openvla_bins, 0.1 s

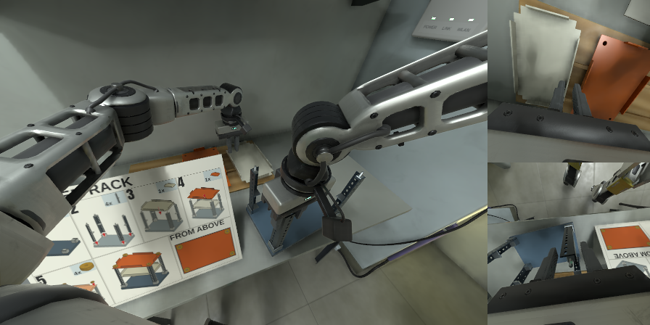R 90 115 341, 0 72 70, -90 31 -32, 44. L -42 -54 640, 0 72 70, -92 27 -28, 16. Base. Camera 510, 0 -72 -69

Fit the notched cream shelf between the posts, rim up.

130 117 119 128 131 130 103 128 134 134 128 128 128 38 128 128 128
